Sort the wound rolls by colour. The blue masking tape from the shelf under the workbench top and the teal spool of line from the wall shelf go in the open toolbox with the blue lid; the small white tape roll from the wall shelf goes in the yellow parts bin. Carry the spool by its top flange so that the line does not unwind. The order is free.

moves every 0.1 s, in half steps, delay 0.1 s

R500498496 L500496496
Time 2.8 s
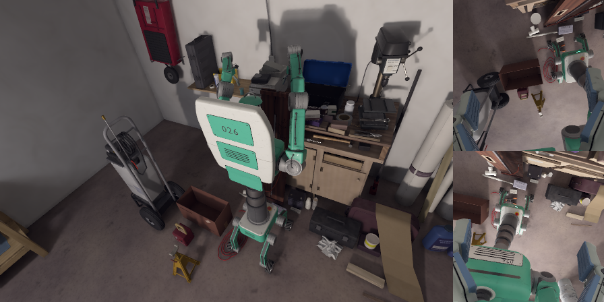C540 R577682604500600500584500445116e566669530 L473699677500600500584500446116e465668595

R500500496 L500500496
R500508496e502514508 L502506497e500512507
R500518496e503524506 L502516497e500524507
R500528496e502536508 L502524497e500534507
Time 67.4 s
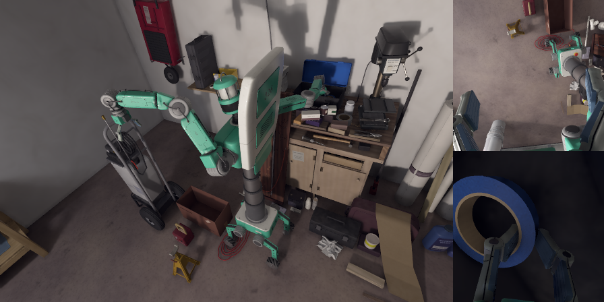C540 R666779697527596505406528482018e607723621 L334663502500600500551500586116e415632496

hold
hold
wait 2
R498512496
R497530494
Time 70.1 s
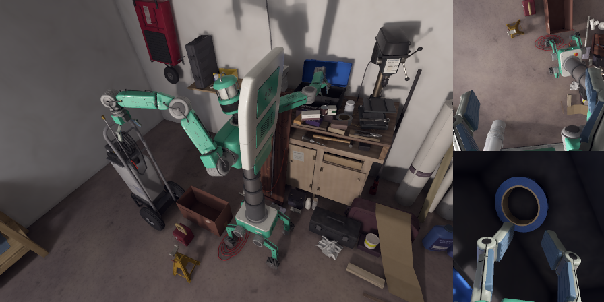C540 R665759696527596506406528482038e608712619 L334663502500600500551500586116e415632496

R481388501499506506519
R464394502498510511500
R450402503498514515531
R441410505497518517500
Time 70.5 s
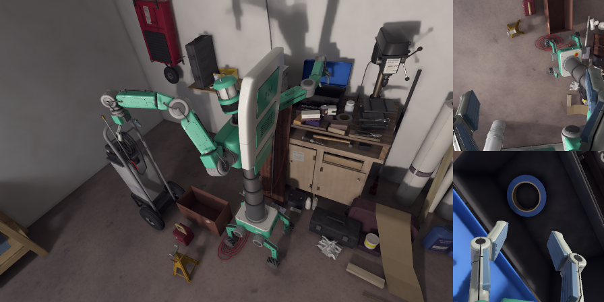C540 R661736697523597504404524486057e606701623 L334663502500600500551500586116e415632496

R439420506497518517512
R449438505498514515500e477460528
R464456502498510511500e479464520
R482476499499506506500e485478514
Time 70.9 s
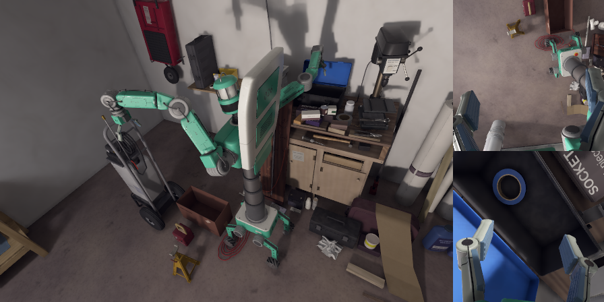C540 R650720699513599500401513496082e602691628 L334663502500600500551500586116e415632496

hold
R499498497
hold
B500501500
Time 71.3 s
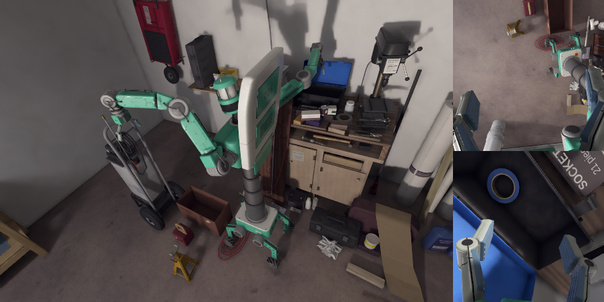C540 R647718699510600500401510499082e601688629 L334663502500600500551500586116e415632496

B502508500
B506521500
B510537500
B513549500
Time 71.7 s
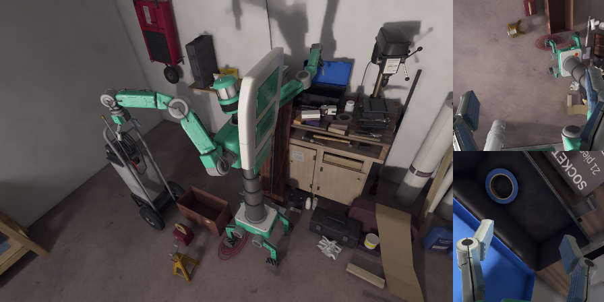C540 R646719699509600499400509499082e598688626 L333662501499600499551501586116e412632493

B515557500
B516560500
R491492488 B516556500
R498504499 B513547500
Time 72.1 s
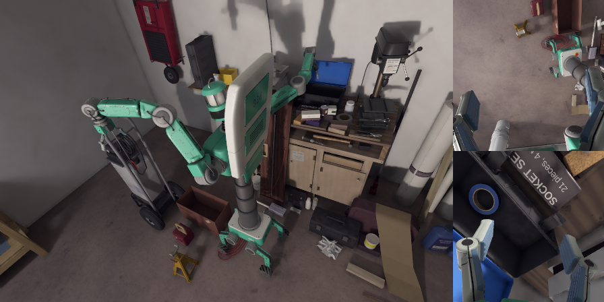C540 R628717680510599500401510499082e583687607 L315663482500600500551500586116e394632475

B510533500
B506518500
R520520521 B502507500
B498508499
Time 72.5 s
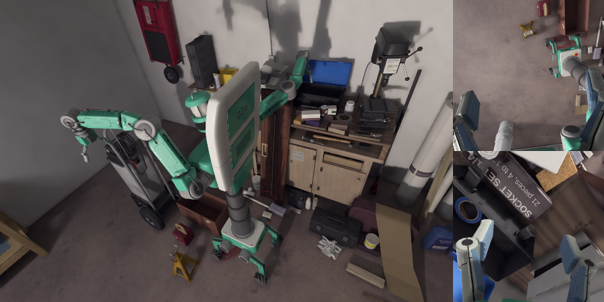C540 R614715667511599501401511499082e569689600 L301664469501600501551499586116e384632467

B496519499
B494534498
B493547497
R481464461 B491556496
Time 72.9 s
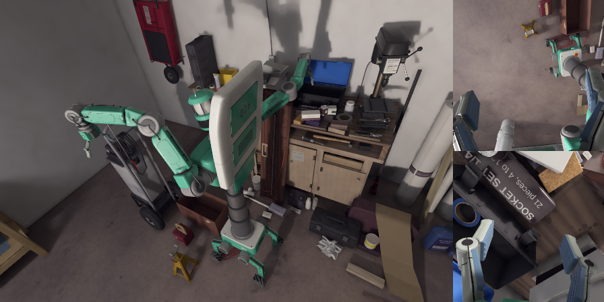C540 R617722668509600498400509499082e568688594 L304661472499600498552502586116e382632461

B490562496
B489566496
B489567496
B489566496
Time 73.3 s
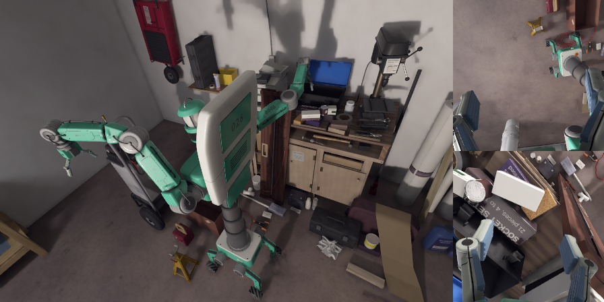C540 R607716636510599500401510501082e561688564 L290664443501600500552499585116e369632436

B489563496
B490561496
B490557496
B492551496
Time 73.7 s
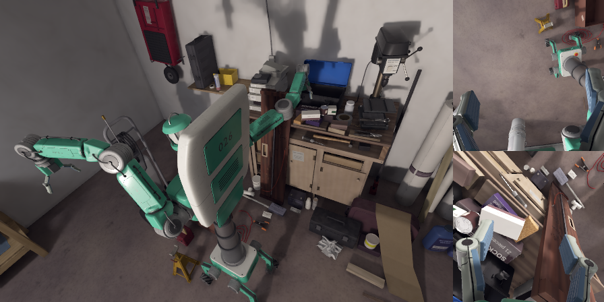C540 R598717610510600499401510502082e550688542 L280663421500600500553500585116e361632413

B493542497
B495531498
B496519499
hold
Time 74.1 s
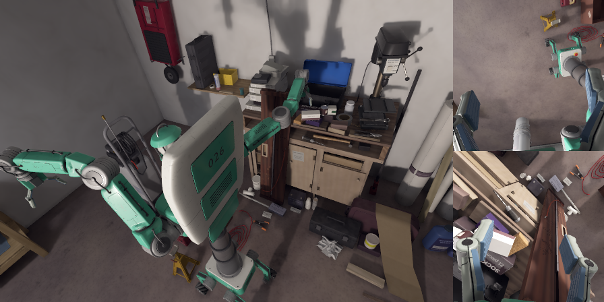C540 R592717591510599500401510502082e543688525 L272663404500600500554500584116e353632398

hold
hold
hold
hold
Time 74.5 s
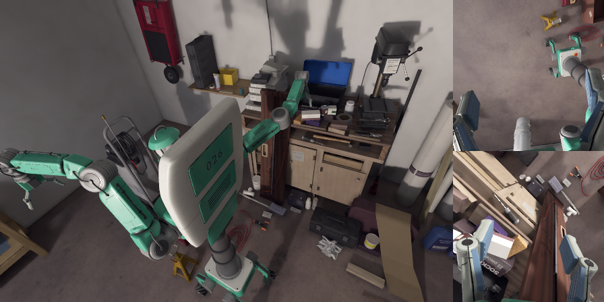C540 R592718591510599499401510502082e542689524 L272663405500600500554500584116e353632396

hold
hold
hold
hold
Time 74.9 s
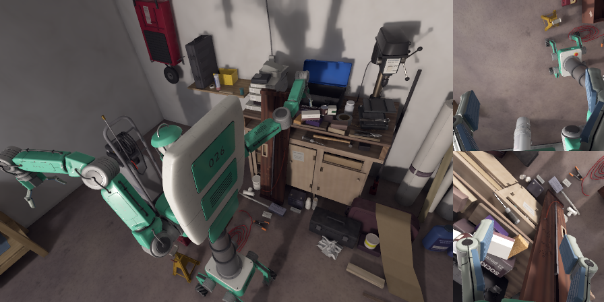C540 R592718591510600499401510502082e543688522 L273663405500600500554500584116e352632395

hold
R501500498 L503496499 B500500500
R500500500
R492500502501494503500
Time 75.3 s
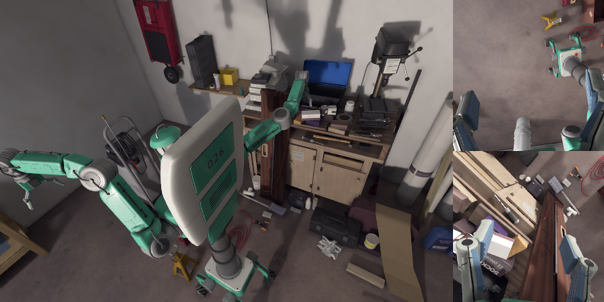C540 R592718590510599499401510502082e543688522 L272663404500600500554500584116e352632395

R479504508500484504500
R464510518500472507500
R449514528501462510500
R434518533502452513500
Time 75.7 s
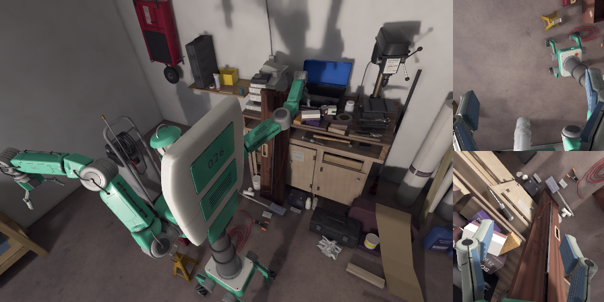C540 R588719593507600500401507492082e543689522 L272663404500600500554500584116e352632395

R416522537503440515500e499518509
R402522538504430516500e500518512
R386520537507420520500e499524518
R369518534509412524500e498530520
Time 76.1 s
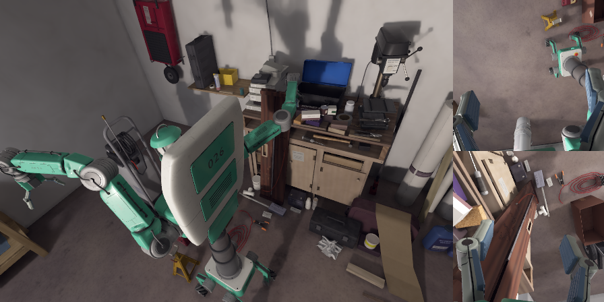C540 R572724601497600502412498453082e544693523 L272663404500600500554500584116e352632395

R351516529511404525500e497530517
R336510520514394527500e495532520
R315504508517384531500e491536527
R283496494520374537500e484536539
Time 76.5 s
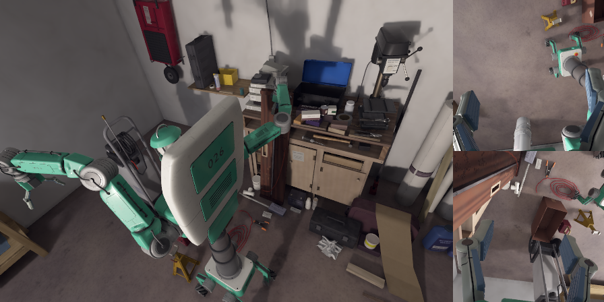C540 R542728608479598501463493407082e544699526 L272663404500600500554500584116e352632395

R247486473522362545500e473538554
R216474443522354554500e459536571
R208464413515362553500
R236460401505392540500
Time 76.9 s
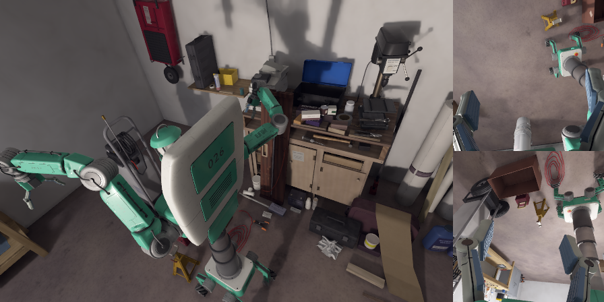C540 R492726603457589483555511417082e539706535 L272663404500600500554500584116e352632395

R278458405500426521500
R314456410497452505500e405510591
R339452406499464497500 Le502498504
R358450398504468493500 L503498495
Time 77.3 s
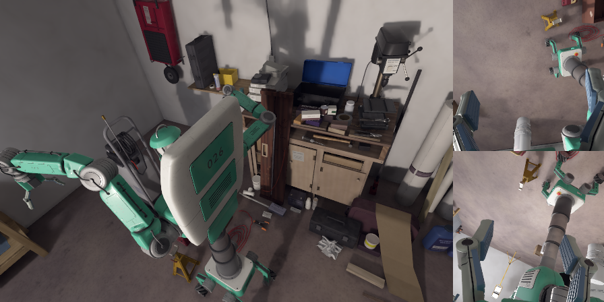C540 R444719585460582459589524462082e522710555 L272663404500600500554500584116e352633395

R375450390508472491500
R394452387513474489500e396468551 Le499502506
R413452387516476488500e403452539
R429454384519480488500
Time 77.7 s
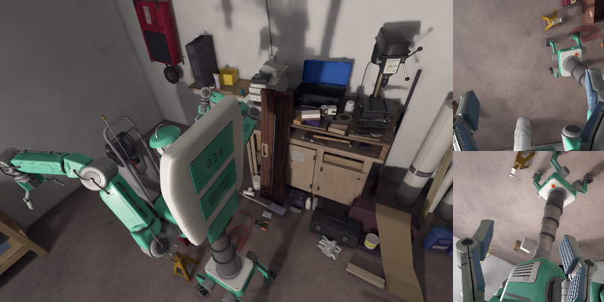C540 R418710564476587456597519483082e501707568 L272663404500600500554500584116e353632395

R445462387521482487500
R460470398521484487500
R472476409522486490500e429440503
R480482419521490492500
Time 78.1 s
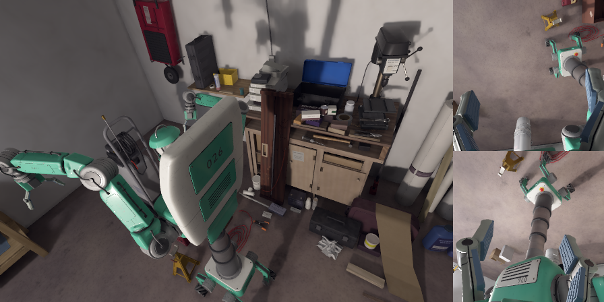C540 R405703542490594468599510500082e482695573 L272663404500600500554500584116e353632395

R490486429520492493500
R496490440518494492500
R496492451516496493500e462460489
R497494461512496495500
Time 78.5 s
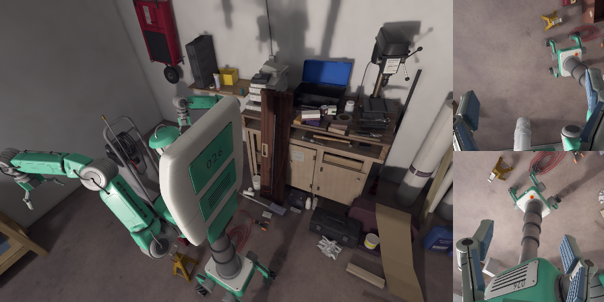C540 R402700527498598482600504507082e471684572 L272663404500600500554500584116e353632396

R501494470509496496500
R502496480505498499500
R502498489503500499500
hold
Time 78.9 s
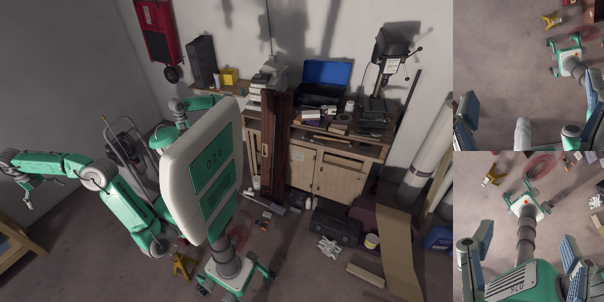C540 R402700521501599490600500510082e466679570 L272663404500600500554500584116e353632396

hold
hold
R500496496
hold
R501496494
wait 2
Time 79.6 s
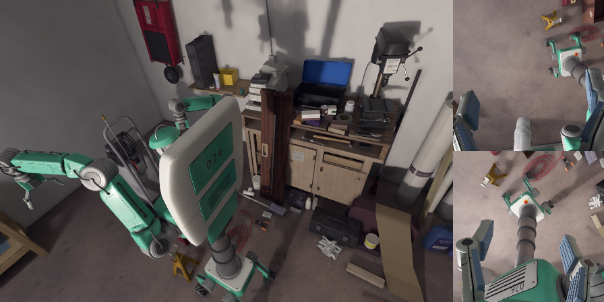C540 R402700521501599490600500509082e466678570 L272663404500600500554500584116e353632396

hold
B500502500
B500507500
B500514500
B500522500
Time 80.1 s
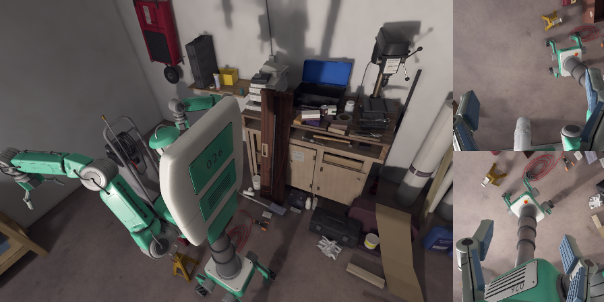C540 R402700521501599490600500509082e465678569 L272663404500600500554500584116e353632395

B500530500
R495494485 B499537500
B499544500
B499550500
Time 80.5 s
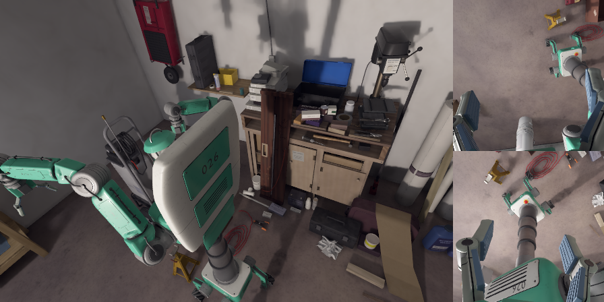C540 R396700511501599489600500509082e458677559 L266663395500600500554500584116e346632384

B500555500
B500559500
B500564500
B499568500
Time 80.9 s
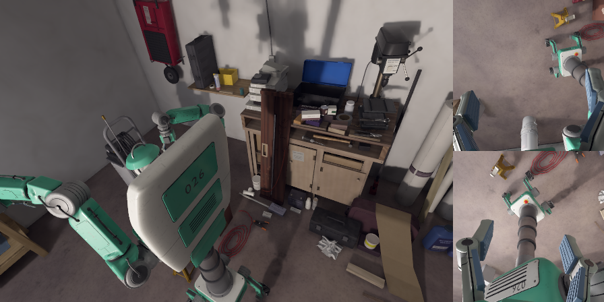C540 R383700491501599490600500509082e446677540 L253663375500600500554500584116e334632366

B499571500
B499574500
B500575500
B499576500
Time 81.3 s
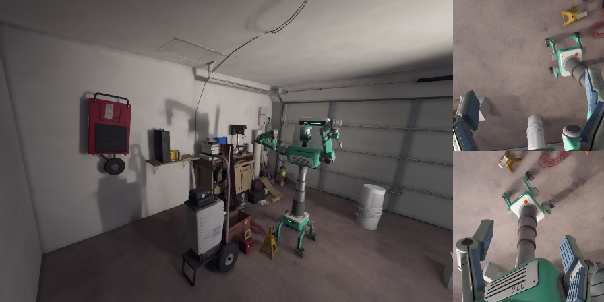C512 R658599778510599499513500599082e624576850 L744562625500600500430500571116e770531702

B499575500
B499575499
B500572499
B500570500
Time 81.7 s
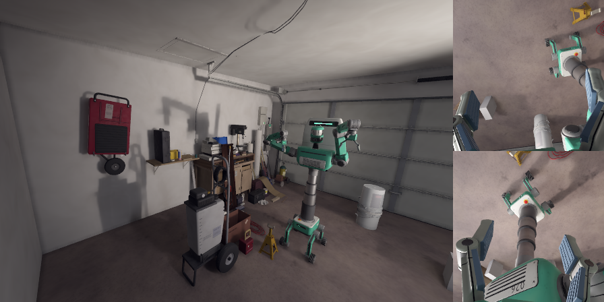C512 R680599755510599499513500599082e646577828 L766562602500600500430500571116e792531680

B499566501
B499563500
B499558500
B500552500
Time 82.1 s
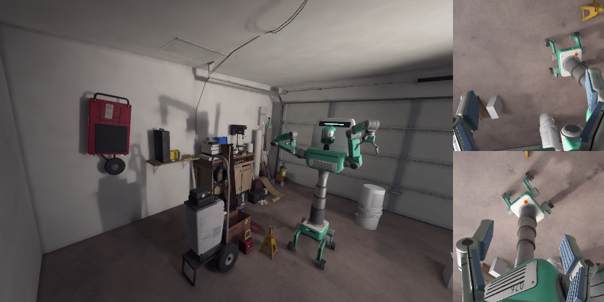C512 R700599735510599499513500599082e666577809 L785562583500600500430500571116e811531661

B500546500
B500540500
B499533500
B499526500
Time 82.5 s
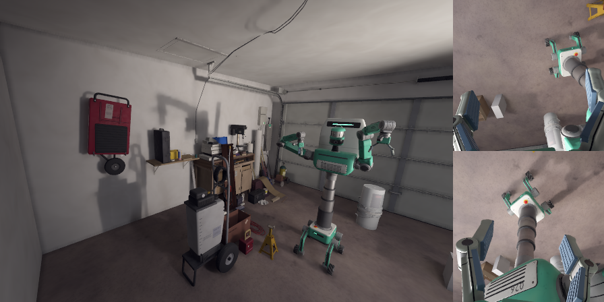C512 R714598720510600499513500599082e680577795 L800562568500600500430500571116e825531647

B500518500
B500511500
B501504500
B503500500
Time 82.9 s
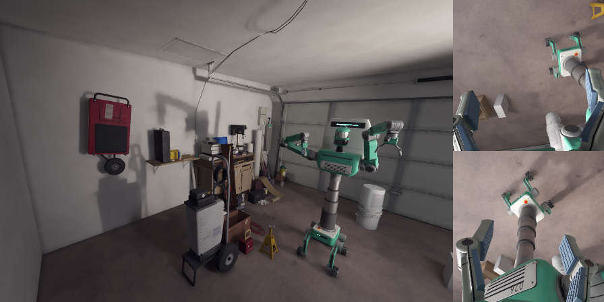C512 R720598715510600499513500599082e686578789 L806562562500600500430500571116e831531641

B506499500
B510500500
B515500500
B519500500
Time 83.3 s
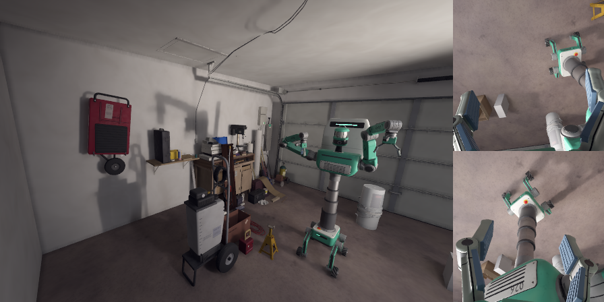C512 R718599715510599499513500599082e684577788 L803562562500600500430500571116e829531639

B522500500
B526500500
B530500500
B534499500
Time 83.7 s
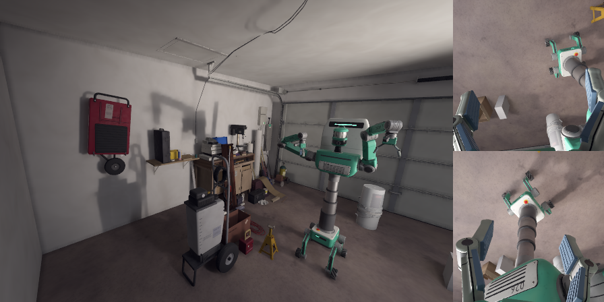C512 R712599708510599499513500599082e678577781 L797562555500600500430500571116e823531633

B537499500
B541499500
B544499500
B547499500
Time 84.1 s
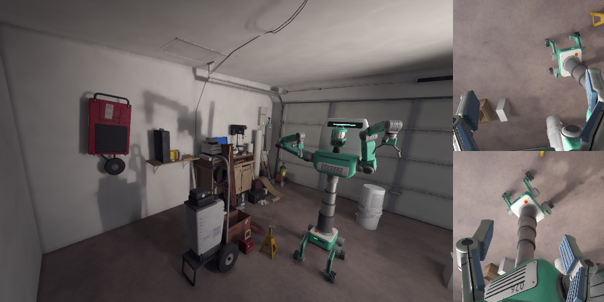C512 R701599698510599499513500599082e667577771 L786562545500600500430500571116e812531622

B550499500
B554500500
B557499501
B559499501
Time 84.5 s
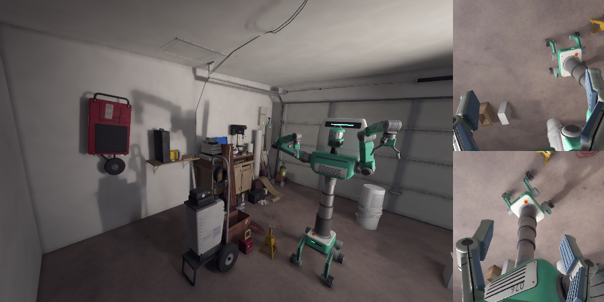C512 R685599684510599499513500599082e652577757 L771562531500600500430500571116e797531608

B561499500
B564499500
B567499500
B569499500
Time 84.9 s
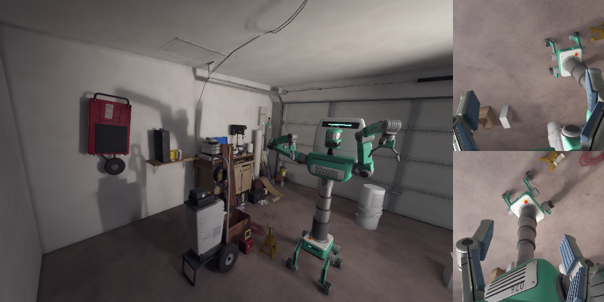C512 R667599666510599499513500599082e633577739 L753562514500600500430500571116e779531591

B571499500
B572499500
B574499501
B576499501
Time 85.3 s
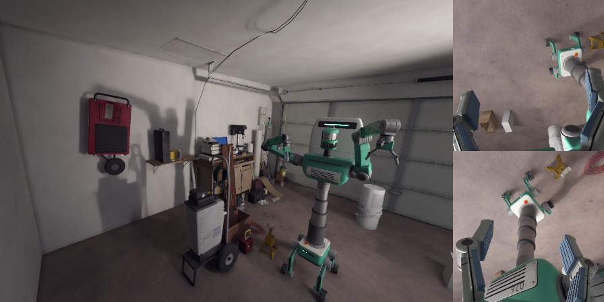C512 R646599646510599499513500599082e612577719 L731562493500600500430500571116e757531571

B577499500
B578499500
B579499500
B579499500
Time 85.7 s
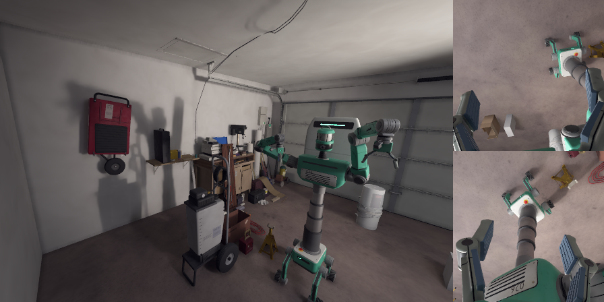C512 R623599624510599499512500599082e589577697 L708562471500600500430500571116e734531549

B580499500
B580499501
B580498501
B580498500
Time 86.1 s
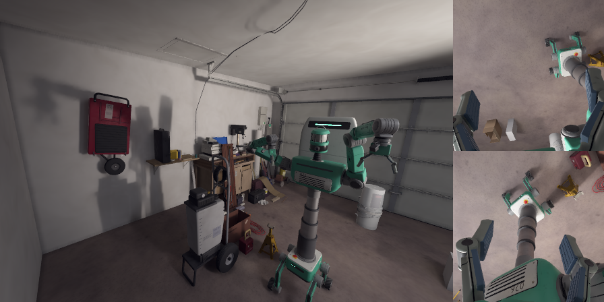C512 R599599601510599499512500599082e565577674 L685562449500600500430500571116e710531526

B580499500
B579499500
B579499500
B578499500
